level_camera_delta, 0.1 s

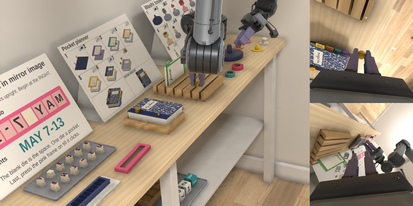R 265 598 1730, -59 40 -70, 49 -50 -71, 20. L 87 657 1526, 0 100 1, 94 0 -33, 20. Base. Camera 770, -4 43 90, 100 9 0

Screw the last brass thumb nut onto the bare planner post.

R500500500 L462502469500447500481 B500500500
